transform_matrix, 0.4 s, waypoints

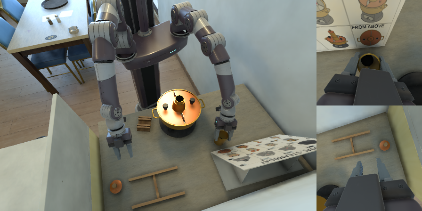R 522 -438 185, 47 -17 -86, -35 -94 0, 44. L 676 40 66, 39 -26 -89, -55 -84 0, 57. Base. Camera 795 -389 877, -50 26 -83, 52 85 -5
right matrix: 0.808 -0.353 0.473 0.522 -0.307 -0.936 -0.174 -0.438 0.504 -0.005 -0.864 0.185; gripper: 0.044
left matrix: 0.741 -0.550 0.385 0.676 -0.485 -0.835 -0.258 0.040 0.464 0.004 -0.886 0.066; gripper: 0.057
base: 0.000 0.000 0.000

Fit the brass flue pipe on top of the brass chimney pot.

right matrix: 0.808 -0.353 0.473 0.521 -0.307 -0.936 -0.174 -0.438 0.503 -0.005 -0.864 0.185
left matrix: 0.638 -0.696 0.329 0.623 -0.611 -0.718 -0.333 0.010 0.468 0.012 -0.884 0.200; gripper: 0.047
